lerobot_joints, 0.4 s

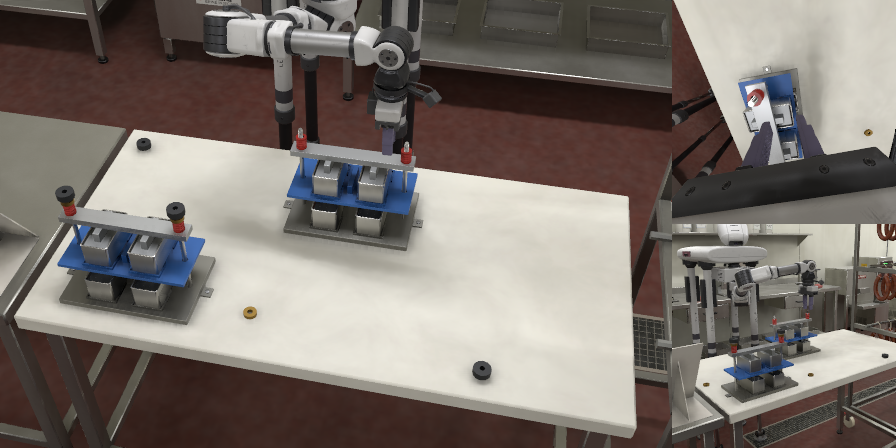R joints 30 112 -75 111 -64 96 -8, 609 213 1055, 0 0 -100, 100 5 0, 34. Torso joints 606. Base. Camera 1965 420 2140, -70 -17 -69, -22 98 -1
{"j1.pos": 30.3, "j2.pos": 111.6, "j3.pos": -74.7, "j4.pos": 110.6, "j5.pos": -64.3, "j6.pos": 95.9, "j7.pos": -8.4, "grip.pos": 31, "t1.pos": 606.3, "forward.pos": 0.0, "left.pos": 0.0, "turn_left.pos": 0.0}

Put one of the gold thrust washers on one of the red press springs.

{"j1.pos": 35.6, "j2.pos": 106.8, "j3.pos": -79.1, "j4.pos": 104.4, "j5.pos": -71.1, "j6.pos": 96.1, "j7.pos": -21.6, "grip.pos": 44, "t1.pos": 606.4, "forward.pos": -0.1, "left.pos": 0.0, "turn_left.pos": 0.0}
